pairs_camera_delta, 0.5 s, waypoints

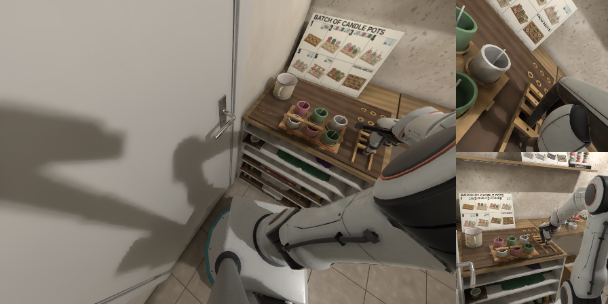R 594 -20 642, 20 57 80, 57 -73 38, 9, tips 22 45 177, 22 88 178, 9 62 105, -14 57 94, -30 56 84. Camera 578, 0 -51 -86

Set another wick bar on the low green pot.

position x=+0 y=+0 z=+0 grip=-9 thumb thumb_x=-1 thumb_y=+7 thumb_z=+0 index index_x=+0 index_y=-7 index_z=+0 middle middle_x=+0 middle_y=+0 middle_z=+0 ring ring_x=+0 ring_y=+0 ring_z=-1 little little_x=+0 little_y=+0 little_z=+0
